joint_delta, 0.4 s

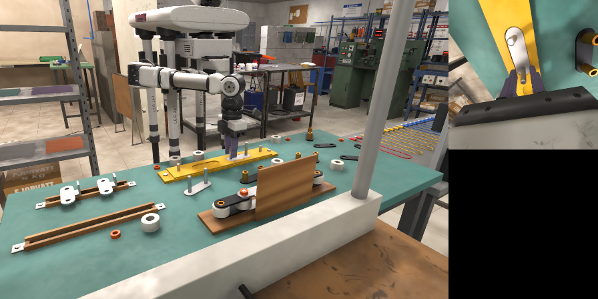R joints 86 98 -87 120 -82 89 -50, 616 -183 39, 0 0 -100, 99 -11 0, 27. Torso joints 586. Base. Camera 1289 -702 399, -75 54 -38, 58 81 2

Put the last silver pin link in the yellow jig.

R502534563443558549412500
